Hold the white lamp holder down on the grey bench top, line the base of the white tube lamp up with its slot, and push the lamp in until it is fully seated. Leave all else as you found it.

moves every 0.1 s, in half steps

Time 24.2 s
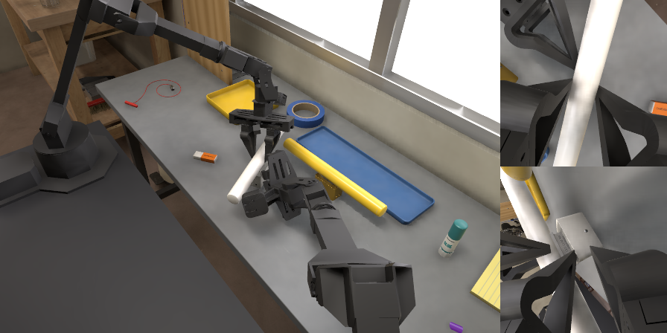C543 R508659413456549575523587457019 L505655420500597474409511539029

L506476500501502483500
L504482501501502483500
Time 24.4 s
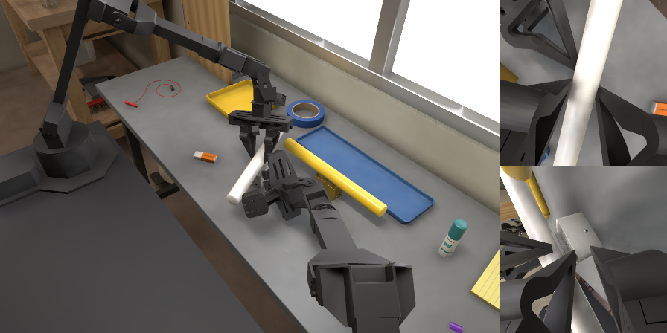C543 R508659413456549575523587457019 L505656420502597474409513540029

L504484501
hold
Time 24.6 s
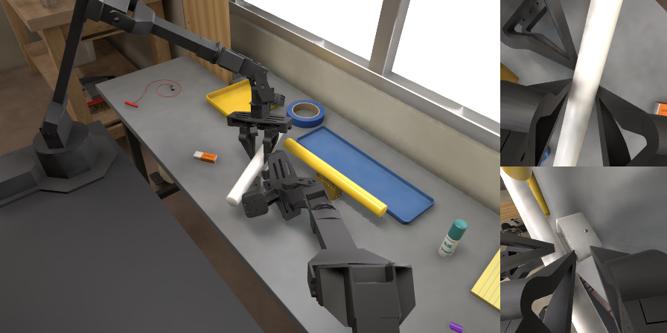C543 R508659413456549575523587457019 L505656420504596474410515540029

hold
L501492502501500496500
L495506504500500500500
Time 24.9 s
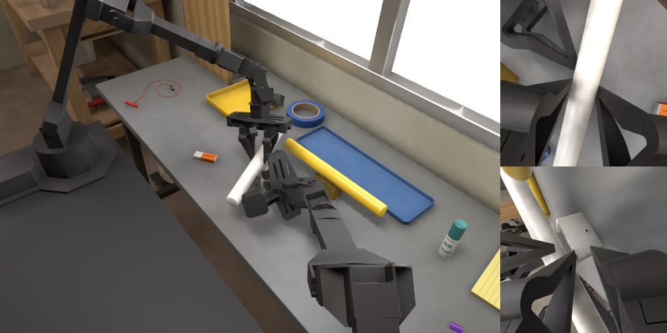C543 R508659413456549575523587457019 L505656420505596474410515540029

L490516503501500504500
L485524504502502506500
L483530505502502508500
L481532505
L480532503
hold
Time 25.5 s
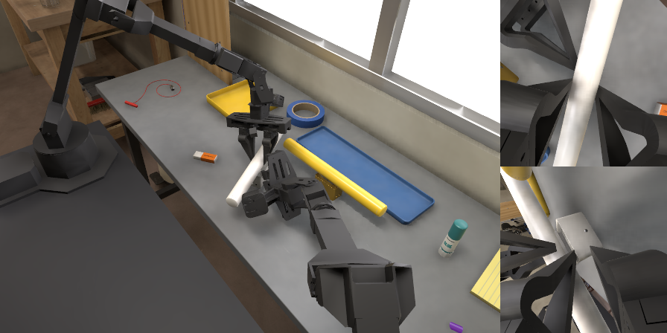C543 R508659413456549575523587457019 L505657421505596474410516540029

hold
L480530503501502510500
hold
hold
L478534504
L476538505
L476538505501502512500
hold
hold
L474542505
L474544505502502514500
L474546505
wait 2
L474550503500502515500
L473556501500502516500
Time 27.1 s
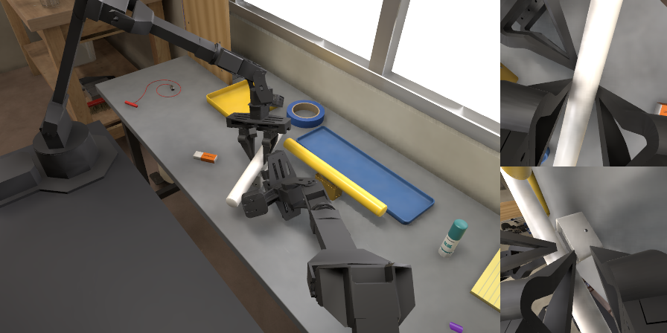C543 R508659413456549575523587457019 L504657421505596474410516540029

L469562500
L467566501501502518500
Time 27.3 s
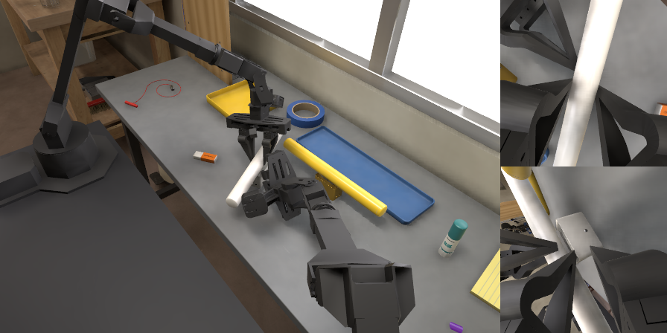C543 R508659413456549575523587457019 L504658421505596474409515540029

L467562501501502518500
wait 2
L477542500501502512500
L489522499500500506500
L498506499501500502500
L504492499499500498500
L508480500500500494500
L511466501500500492500
L513456501501500487500
L515446502500500485500
L515444502
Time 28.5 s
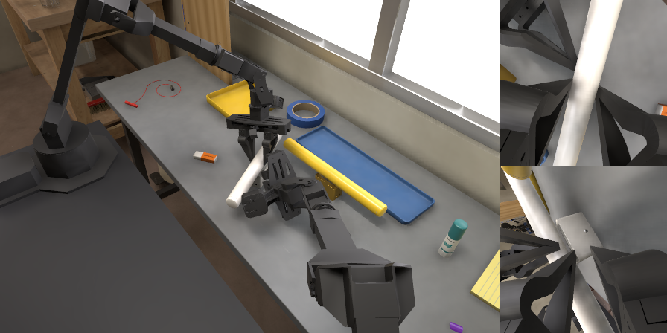C543 R508659413456549575523587457019 L504658420505596474409515539029

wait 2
L513456501501500487500
R498516494498500499500 L510466499500500492515
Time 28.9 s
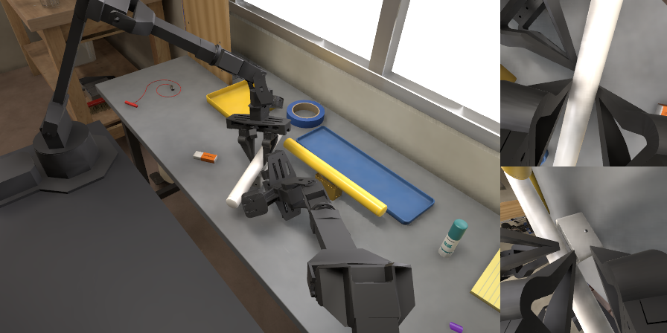C543 R508659413456549575523587457019 L504658420505596474409515539029

R499472502504500499500 L508470500
R500428506510500499500 L508466500
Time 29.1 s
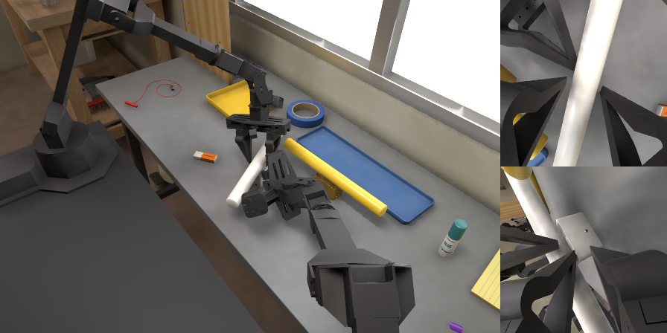C543 R508659413456549575523587457019 L504658420505596474409516539044

R505414503513500501500 L512448505501500489500
R512408497 L513428511503498487512
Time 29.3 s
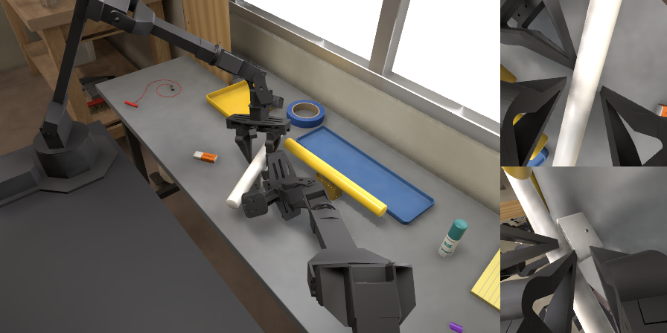C543 R508659412456549575523587457018 L504658420505596474409516539044

R522396483 L513406517
R538384471 L515390523
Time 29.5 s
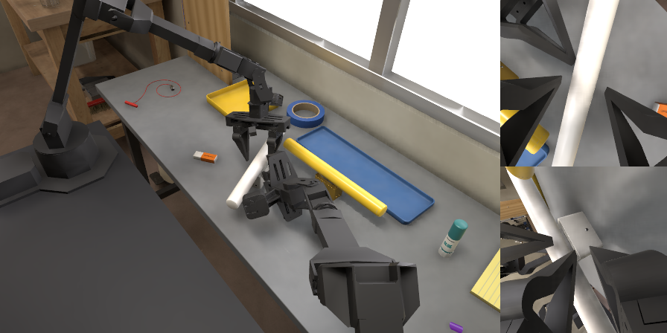C543 R509658411455549575523587457018 L504655421505596474409516539056

R548372455513502501500 L516376527
R557366445513502501538 L516368527
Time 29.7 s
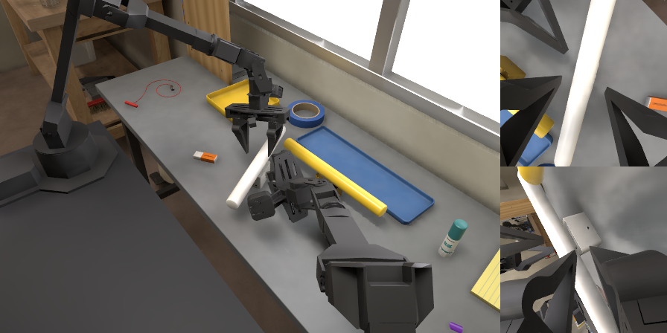C543 R512654407456549575524587457018 L504650422506596474409516539056

R557370443 L514368527
R550380449 L509378525
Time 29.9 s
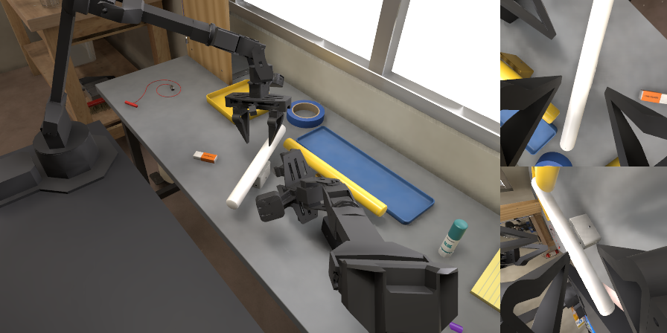C543 R516649402456549575524587457051 L505643424506596474409516539056

R534400466 L507400519
R520416482
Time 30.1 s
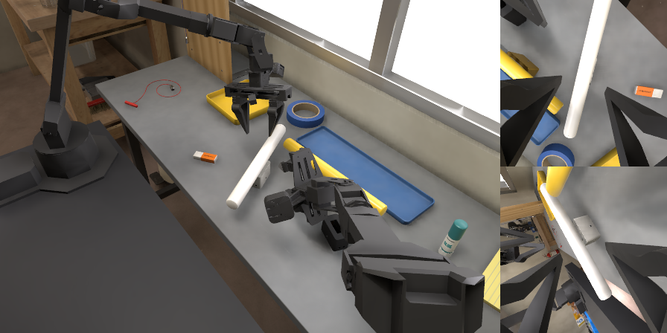C543 R519645398456548576523588458056 L504638426506596474409516539056

hold
hold
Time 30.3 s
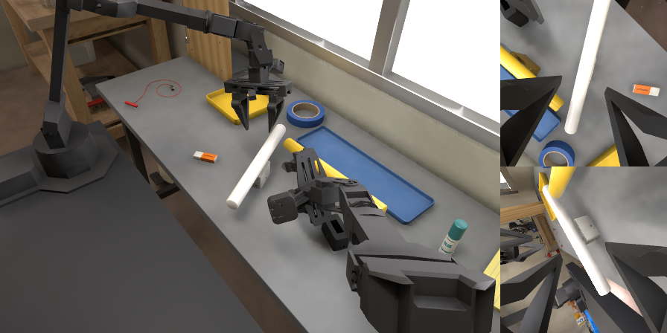C543 R520644397456548576523588458056 L504636426506596474409516539056

hold
hold
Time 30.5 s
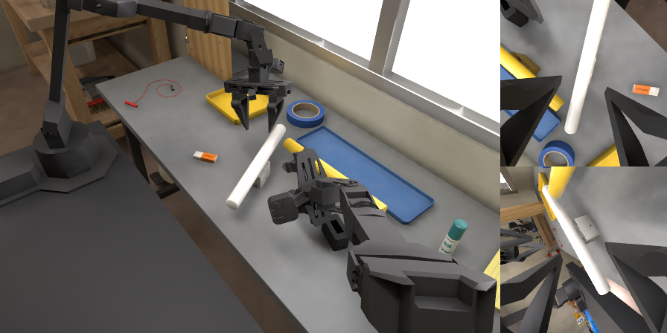C543 R520644397456548576523587457056 L504636426506596474409516539056

hold
hold
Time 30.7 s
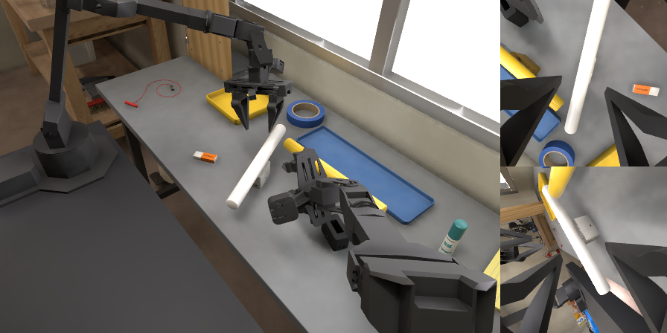C543 R520644397456548576523587457056 L504636426506596474409516539056

hold
hold
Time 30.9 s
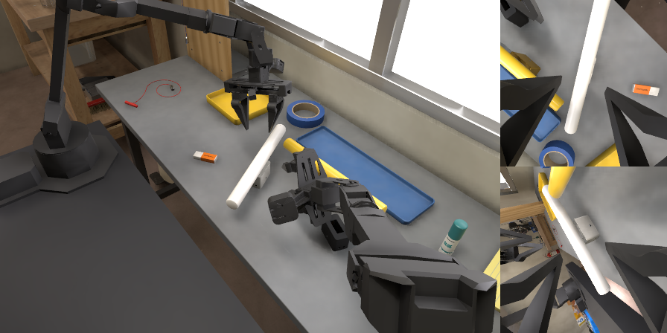C543 R520644397456548576523587457056 L504636426506596474409516539056

hold
hold
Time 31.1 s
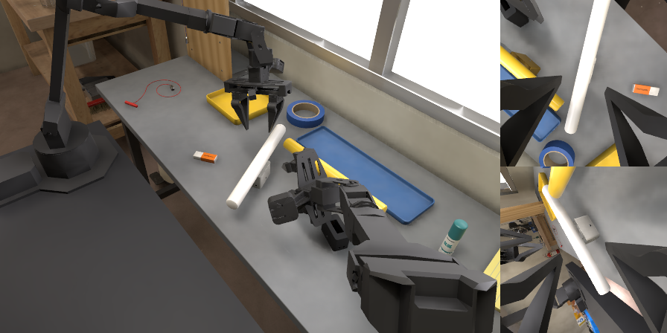C543 R520644397456548576523587457056 L504636426506596474409516539056

done
